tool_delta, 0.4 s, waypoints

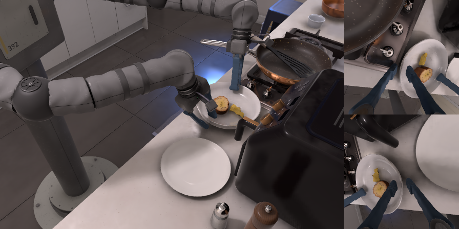R 112 657 613, 40 91 13, -63 38 -68, 27. L 227 656 781, -3 92 -39, -39 -38 -84, 27. Camera 1598, 0 72 69, 100 0 0

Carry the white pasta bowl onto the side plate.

R500501503500501500473 L500500503500500500473
